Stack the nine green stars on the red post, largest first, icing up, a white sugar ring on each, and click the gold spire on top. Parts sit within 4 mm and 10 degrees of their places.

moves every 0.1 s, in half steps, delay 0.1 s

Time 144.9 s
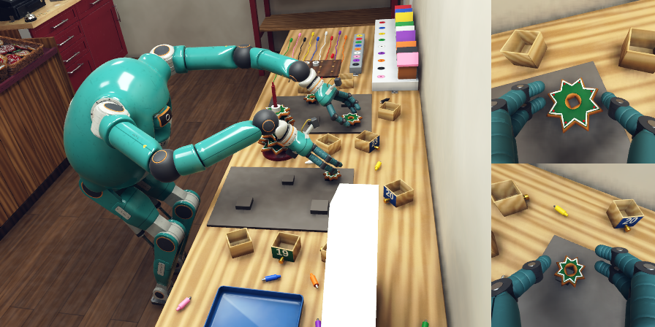C534 R531697529573568503519484403055t500463645i512536646m488536647e417675515 L560706606568568472451513413071t500545646i512457646m488457647e473669681

hold
hold
Lt500496500i500504500m500504500
Lt500489500i500511500m500511500
Lt500495500i500504500m500504500
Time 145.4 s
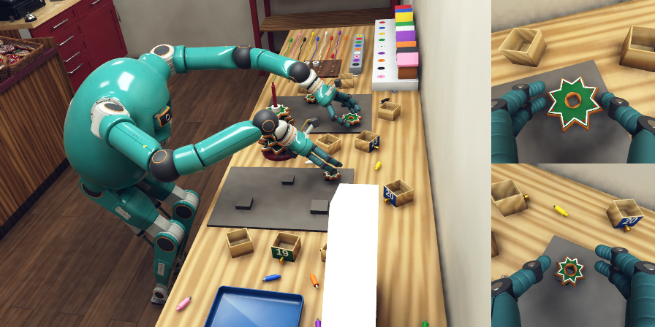C534 R531697529573568503519484403055t500463645i512536646m488536647e417675515 L560706606568568472451513413067t500543646i512458646m488458647e473669681

Li500502500m500502500
Lt500499500i500501500m500501500
Lt500490498i500508499m500508499
Lt500497500i500503500m500503500
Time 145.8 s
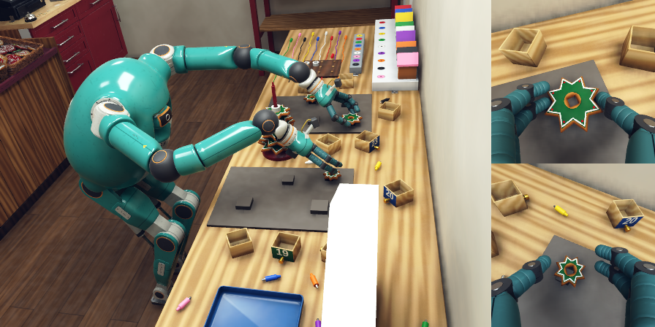C534 R531697529573568503519484403055t500463645i512536646m488536647e417675515 L560706606568568472451513413057t500538646i512463647m488463647e473669681

Lt500496500i500503500m500504500
Lt500490498i500507499m500510498
Lt500481496i500513498m500516497
Lt500483496i500511498
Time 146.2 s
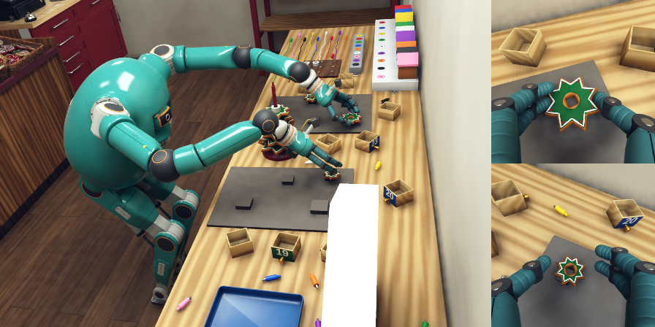C534 R531697529573568503519484403055t500463645i512536646m488536647e417675515 L560706606568568472451513413049t500533645i512471646m488464647e473669681

L500496500t500486497i500507499
L500492500t500493499i500500501m500513498
L500486500t500497500i500496501m500511499
L500480500t500498500i500494501m500510499
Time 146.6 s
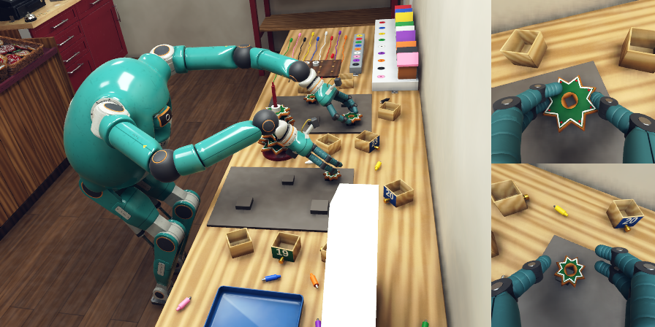C534 R531697529573568503519484403055t500463645i512536646m488536647e417675515 L560705606568568472451513413042t500530645i512478645m488463647e473669681

L500478500t500499500i500494501m500509499
L500478500t500499500i500495501m500507499
L500484500t500499500
L500490500i500497500m500506499
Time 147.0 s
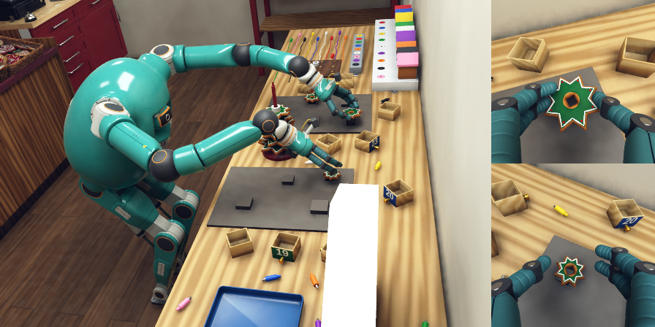C534 R531697529573568503519484403055t500463645i512536646m488536647e417675515 L560700606568568472451513413048t500533646i512472646m488464647e473666681

Lm500505499
Lt500498499
hold
Lt500497499i500501500m500506499
L500498500t500493499i500503500m500509499
L494492498t500491499i500505500m500510499
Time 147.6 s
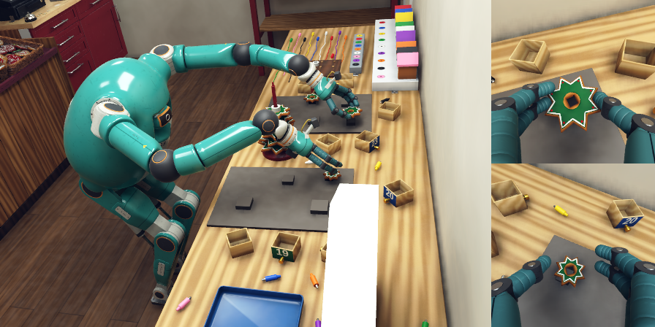C534 R531697529573568503519484403055t500463645i512536646m488536647e417675515 L560700606568568472452513413050t500534645i512469646m488465647e473666681

L484480494500502500500
L470464487500504502500t500494499i500501500m500509499
L457448481500506502500t500497500i500498500m500508499
L447434476500508502500t500498500i500497500m500507499
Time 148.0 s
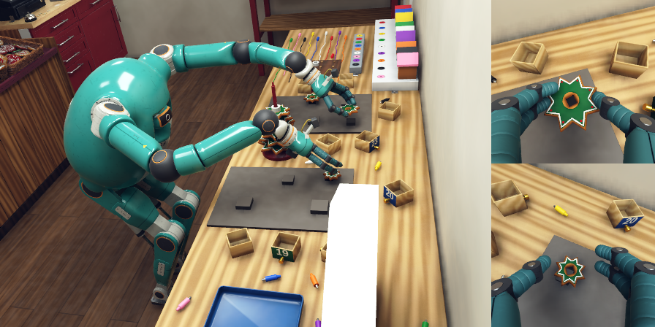C534 R531697529573568503519484403055t500463645i512536646m488536647e417675515 L556695605567568471450512414046t500532645i512474646m488464647e473664682

L441426474502508504500i500497500m500506499
L435422472502508504500t500498499
L435422472500510504500i500498500m500505499
L437424472500510504500
